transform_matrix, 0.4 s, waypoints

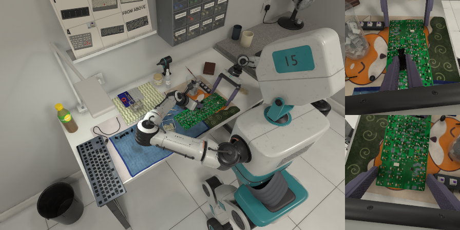R 486 -84 16, -9 50 -86, 98 18 0, 119. L 476 70 43, 11 -71 -70, -96 -25 10, 16. Base. Camera -220 591 1021, 56 -28 -78, -46 -89 -1
right matrix: -0.151 0.985 -0.089 0.486 0.847 0.175 0.502 -0.084 0.509 0.000 -0.861 0.016; gripper: 0.119
left matrix: 0.248 -0.962 0.113 0.476 -0.660 -0.253 -0.707 0.070 0.709 0.101 -0.698 0.043; gripper: 0.016
base: 0.000 0.000 0.000

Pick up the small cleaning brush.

right matrix: -0.153 0.984 -0.091 0.486 0.847 0.178 0.502 -0.084 0.510 0.000 -0.860 0.015; gripper: 0.105
left matrix: 0.377 -0.926 0.038 0.456 -0.623 -0.283 -0.729 0.043 0.686 0.251 -0.683 0.036; gripper: 0.008
